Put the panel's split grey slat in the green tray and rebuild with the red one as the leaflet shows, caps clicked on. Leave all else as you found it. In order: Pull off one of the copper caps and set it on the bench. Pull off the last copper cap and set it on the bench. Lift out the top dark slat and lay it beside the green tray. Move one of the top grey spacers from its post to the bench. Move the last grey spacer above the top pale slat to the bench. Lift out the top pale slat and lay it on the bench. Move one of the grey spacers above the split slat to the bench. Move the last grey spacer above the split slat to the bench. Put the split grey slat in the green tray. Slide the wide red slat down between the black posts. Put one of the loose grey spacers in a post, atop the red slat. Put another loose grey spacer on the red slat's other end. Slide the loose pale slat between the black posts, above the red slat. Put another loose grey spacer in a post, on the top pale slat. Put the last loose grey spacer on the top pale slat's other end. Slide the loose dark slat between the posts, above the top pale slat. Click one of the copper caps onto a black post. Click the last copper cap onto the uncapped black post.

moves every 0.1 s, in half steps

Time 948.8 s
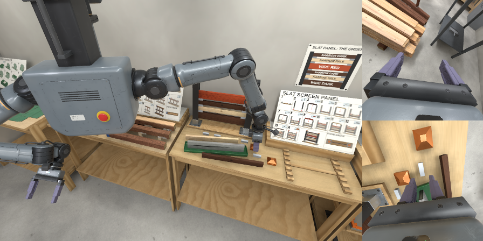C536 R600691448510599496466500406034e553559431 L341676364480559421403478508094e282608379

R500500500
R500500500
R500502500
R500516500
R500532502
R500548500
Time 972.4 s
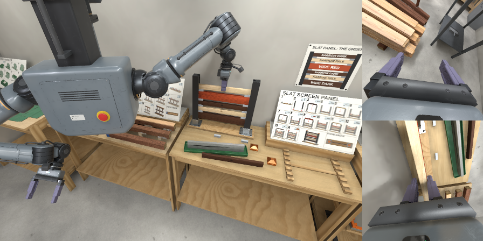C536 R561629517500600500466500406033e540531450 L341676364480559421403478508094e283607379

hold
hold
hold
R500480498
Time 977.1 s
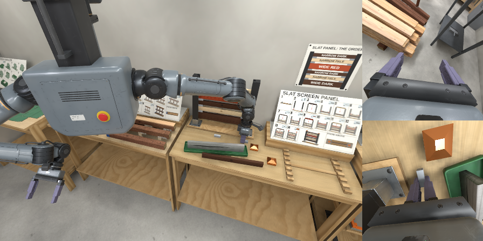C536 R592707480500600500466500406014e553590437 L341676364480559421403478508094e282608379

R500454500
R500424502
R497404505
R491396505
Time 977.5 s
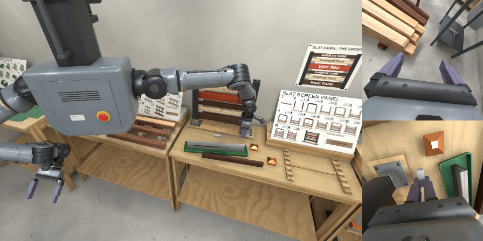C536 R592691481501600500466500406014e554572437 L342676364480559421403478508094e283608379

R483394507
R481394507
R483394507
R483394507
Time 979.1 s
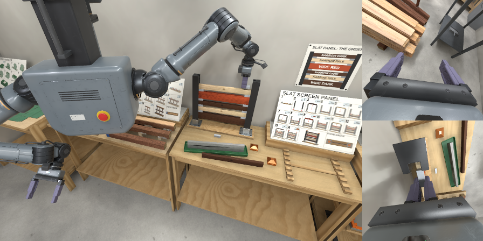C536 R588621506500600499466499406014e537528451 L341676364480559422403478508094e283607379

R521510495
R523504492
R523502492
R516502496
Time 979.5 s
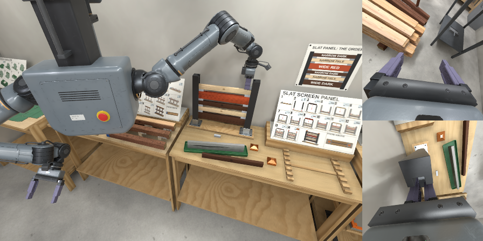C536 R593623505500600500466500406014e538530452 L341676364480559421403478508094e283607379

hold
hold
R500500500500500500520
hold
hold
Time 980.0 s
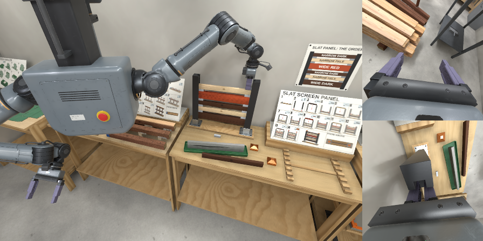C536 R594623505500600500466500406016e538531453 L341676364480559421403478508094e283607379

hold
hold
hold
hold
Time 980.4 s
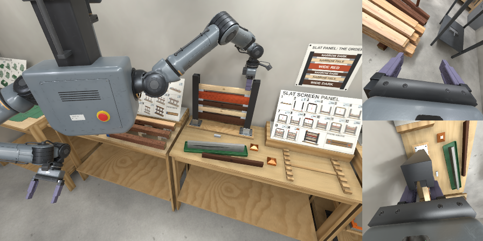C536 R594623505500600500466500406034e538531453 L341676364480559421403478508094e283607379

hold
R494482501
R486464502
R479460497
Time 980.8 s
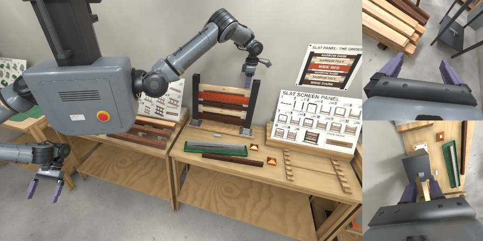C536 R592618505500600500466500406034e537528452 L342676364480559421403478508094e283607379

R469464484
R459482460
R451504445
R452536453
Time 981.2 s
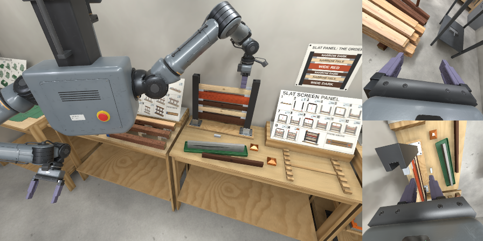C536 R583616496500600500466500406034e536522440 L342676364480559421403478508094e283608379

R457562472
R462582488
R467590497
R468594501e525540504
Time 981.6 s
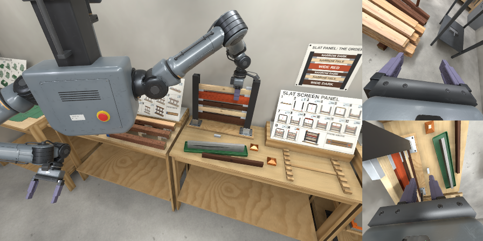C536 R575632494500600500466500406034e541528434 L341676364480559421403478508094e283608379

R468596501e524542511
R468596501
R470594501
R468594501
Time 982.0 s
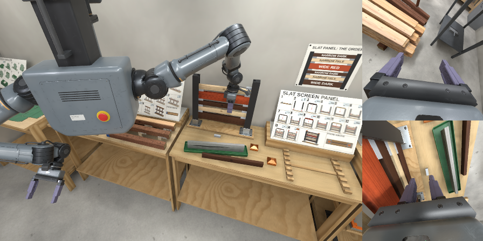C536 R567656494500600500466500406034e547539437 L341676364480559421403478508094e283608379

R468594501
R468596501
R468596501
R468592501
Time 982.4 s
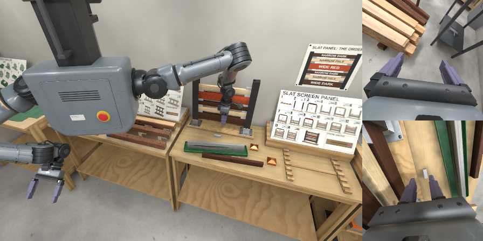C536 R560678494500600500466499406034e552555439 L341676364480559421403478508094e283608379

R472586500
R478568499
R484546500
R492522501
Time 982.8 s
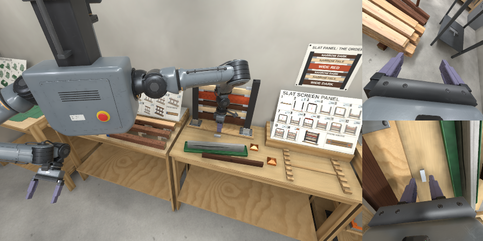C536 R555691494500600500466500406034e554571439 L341676364480559421403478508094e283608379

hold
hold
hold
hold
R500516500
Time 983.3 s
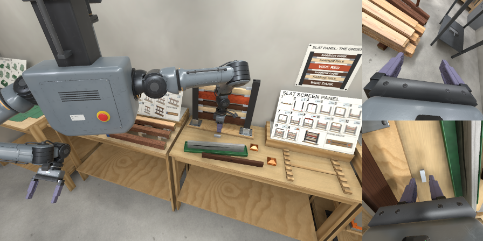C536 R555692494500600500466500406034e554572439 L342676364480559421403478508094e283608379

R500532500
R500550498
R500558500
R498552500
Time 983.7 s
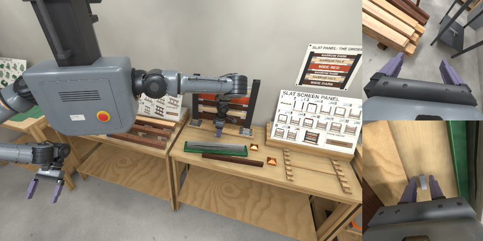C536 R556702494500600500465499406034e554585436 L342676364480559421403478508094e283608379

R500536502
R502518500
hold
hold
R500500500500500500466
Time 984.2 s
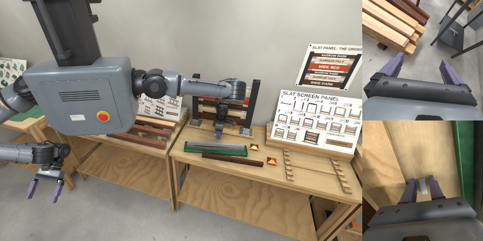C536 R556707494500600500466500406034e553591436 L341676364480559421403478508094e283608379

hold
hold
hold
hold
hold
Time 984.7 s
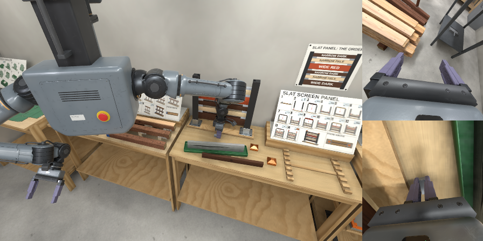C536 R556707494500600500466500406014e553591436 L342676364480559421403478508094e283608379

hold
hold
R500480500
R500458502
R499432504
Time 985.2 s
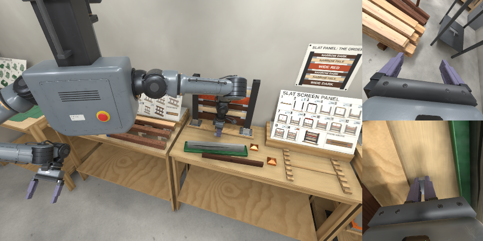C536 R555702494500600500466500406014e554586436 L341676364480559421403478508094e283608379

R493412505500500500500
R484404513
R476404518
R473404520
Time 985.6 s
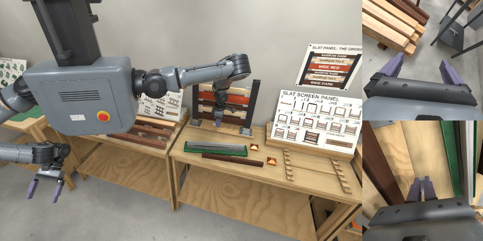C536 R552681497500600500466500406014e553563440 L342676364480559421403478508094e283608379

R473404520e484426504
R473404522
R471404523
R471404525
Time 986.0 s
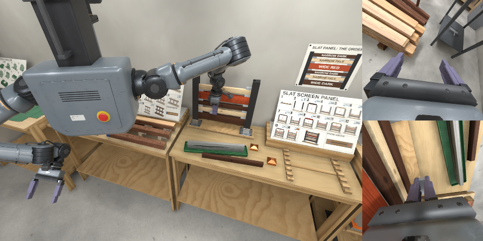C536 R546660501500600500466500406014e550548440 L342676364480559421403478508094e282608379

R473406522
R473406522
R471406523e478450499
R471406523e476448502
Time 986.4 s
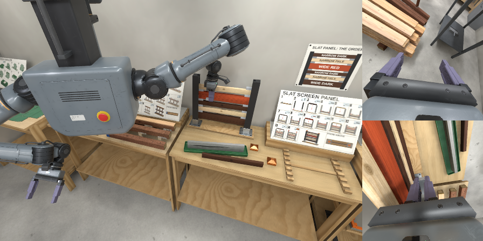C536 R539638506500600500466500406014e546538439 L341676364480559421403478508094e282608379

R473408524e475452506
R479422536
R486440551
R492464568
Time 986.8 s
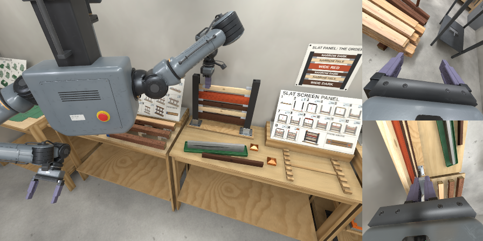C536 R535621515500600500466500406014e540528443 L342676364480559421403478508094e283608379

R499490575
R497512557
R489522532
R484518515
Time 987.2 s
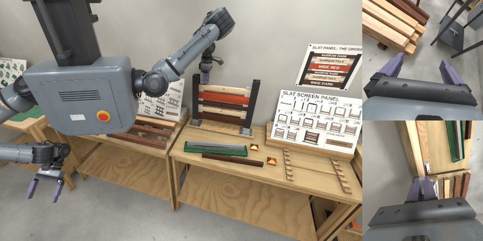C536 R534621526500600499466499406014e535527456 L342676364480559422403478508094e283607379

R481508509
R479504509
R479502507
R486500504
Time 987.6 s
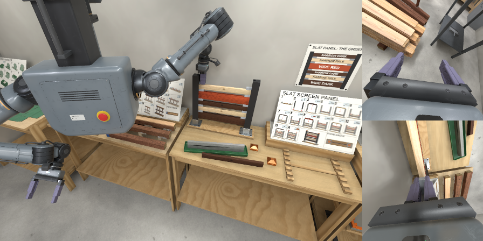C536 R529623529500600500466500406014e534527458 L342676364480559421403478508094e283607379

hold
R500500500
hold
R500500500500500500520
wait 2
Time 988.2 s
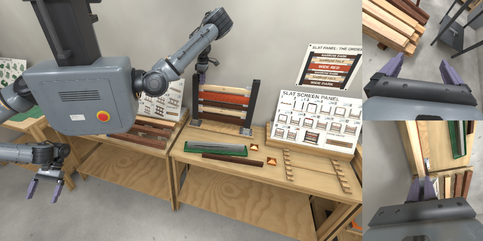C536 R528623529500600500466500406014e534527458 L341676364480559421403478508094e283607379

hold
hold
hold
hold
hold
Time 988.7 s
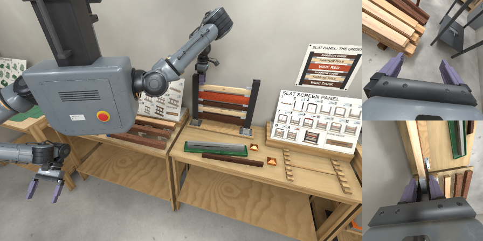C536 R528623529500600500466500406034e534527458 L341676364480559421403478508094e283607379

R508482497
R515464494
R522462483
R527474465
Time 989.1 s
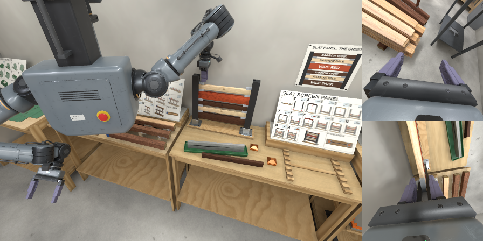C536 R532616526500600500466500406034e534525454 L342676364480559421403478508094e283607379

R534498442500498500500
R540522421500496500518
R539536411500496500500e534528420
R533542410e526526421
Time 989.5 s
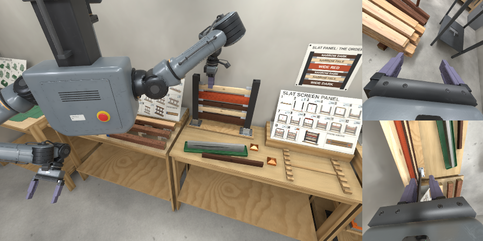C536 R540621509500600501468501405034e541529439 L342676364480559421403478508094e283608379

R527550411498496500500e521524424
R521558414e512518431
R519560414500498500500e502508435
R519560412500498498500e495496440
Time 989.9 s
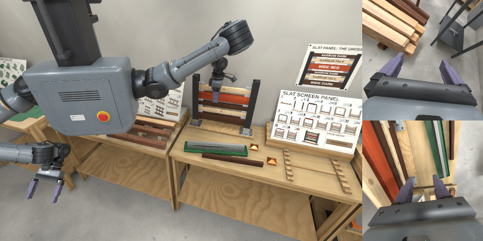C536 R545634489500600501470500405052e544533423 L341676364480559421403478508094e282608379

R519560412
R521560414498498500500
R519560414
R519560414500498500500
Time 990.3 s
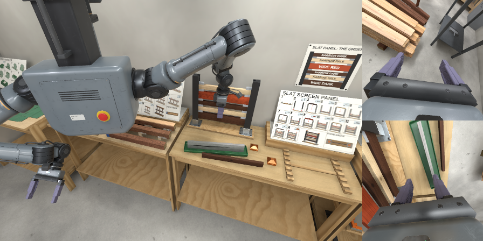C536 R550648470500600500472500404052e542532413 L342676364480559421403478508094e283607379

R519560414500496500500
R519560414
R519558416500498500500
R518556418
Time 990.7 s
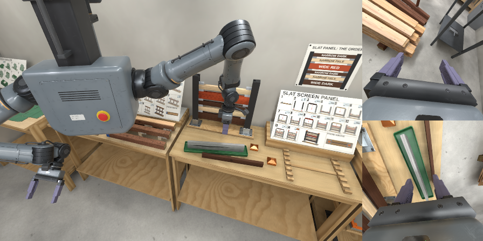C536 R554661451499600500474500403052e541532407 L341676364480559421403478508094e283607379

R514544435500498498500
R509530456
R505514479
hold
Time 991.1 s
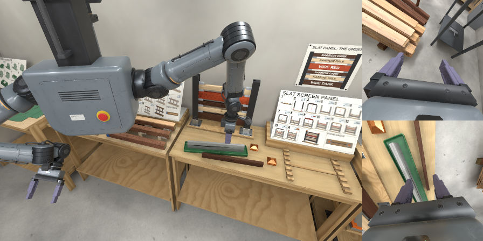C536 R556667443500600500475500403052e541533406 L341676364480559421403478508094e283607379

hold
hold
R506518497500500500482
R512538496
R517560493
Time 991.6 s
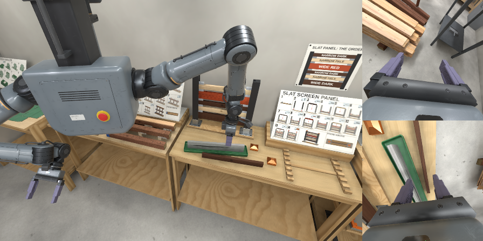C536 R558673442500600500475500403052e543536407 L342676364480559421403478508094e283607379

R521578491
R522588486
R522590486502500500500
R519586491
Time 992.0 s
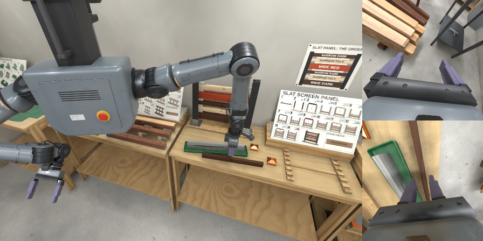C536 R562690440499600500475500403034e550550414 L342676364480559421403478508094e283607379

R513576494
R508558497
R502540500
R500520500
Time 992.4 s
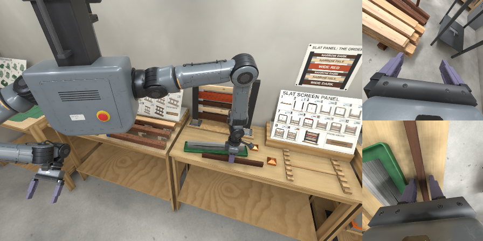C536 R564704439500600501475500403034e553561420 L341676364480559421403478508094e283607379

R500506498
hold
R500500500500500500466
hold
hold
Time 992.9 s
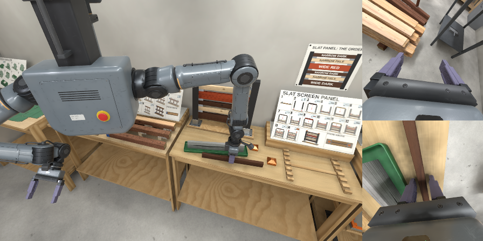C536 R564705439500600500475500403034e554562421 L341676364480559421403478508094e283607379

hold
hold
hold
hold
hold
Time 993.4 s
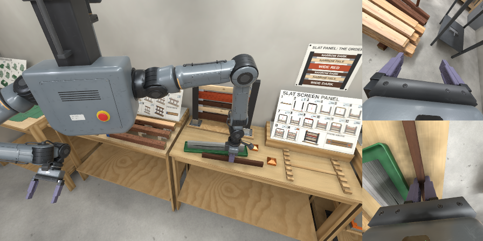C536 R564705439500600500475500403015e554562421 L341676364480559421403478508094e283607379

R500480500
R500454500e490464471
R502426502
R501406508
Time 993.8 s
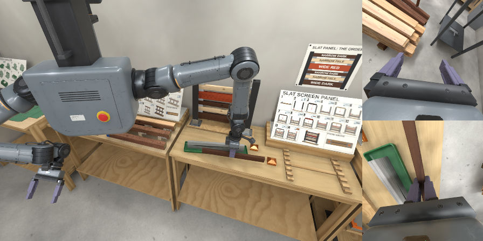C536 R564692439500600501475501403015e551554415 L341676364480559421403478508094e282608379

R500400524
R497406547500502500500
R495412561
R496416567498502502500
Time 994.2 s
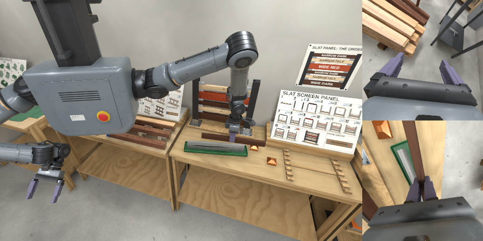C536 R563671450500600500474501404015e546541410 L341676364480559421403478508094e282608379

R496416567498504502500e489478494
R496416567
R496416567500502500500
R496416567500502500500
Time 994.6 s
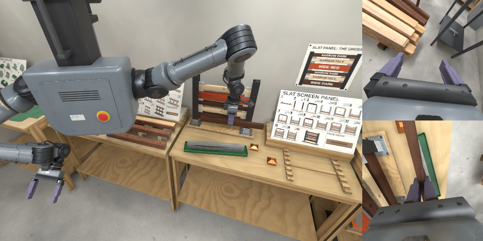C536 R562652465500600500471500404015e543536410 L341676364480559421403478508094e283608379

R496416567500502500500
R498416567500502500500
R498416567500502500500
R496416567500502502500
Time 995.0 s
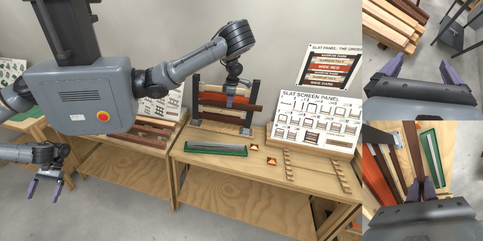C536 R561633480500600500470500405015e542532414 L341676364480559421403478508094e283608379

R496416565500504502500
R496416565
R496418567500502500500e482464553
R498418569500502500500e467448564
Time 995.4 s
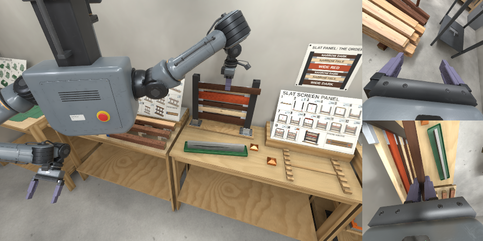C536 R561614495500600500468500405015e540527423 L341676364480559421403478508094e283608379

R500424577500502500500e467456574
R501436583500502500500e472470579
R504452580500502500500e474480579
R505470570
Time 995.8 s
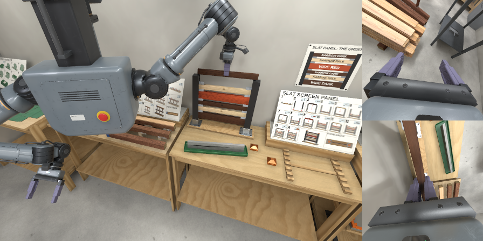C536 R561601512499600500466500406015e533519441 L342676364480559421403478508094e283608379

R503496546
R501518520502502500500
R501526506
R500524500
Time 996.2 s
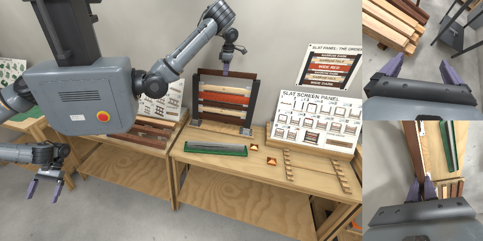C536 R561604517499600500465500406015e533521447 L341676364480559421403478508094e283608379

R500520500
R500516500
R500510500
hold
